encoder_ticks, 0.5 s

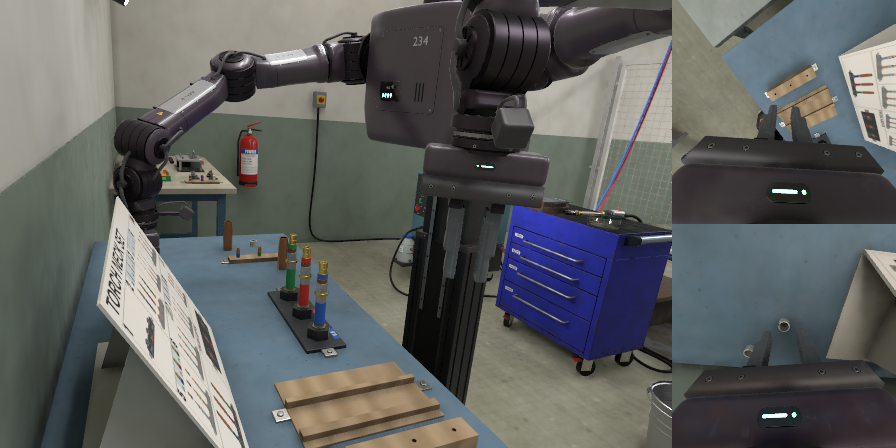R joints 79 21 -115 50 -60 10 130, 592 -219 64, 0 0 -100, 9 100 0, 36. L joints 120 70 -123 101 -84 9 -23, 449 400 285, 0 0 -100, 63 -78 0, 20. Torso joints 828. Base. Camera 837 644 434, -63 -74 -25, -77 63 8
2944,2282,735,2614,1363,2160,3523,36,3414,2850,650,3196,1097,2147,1786,20,828,0,0,2048

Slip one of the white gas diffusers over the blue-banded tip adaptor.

2880,2221,720,2492,1401,2186,3490,36,3414,2850,650,3197,1097,2146,1786,20,828,0,0,2048
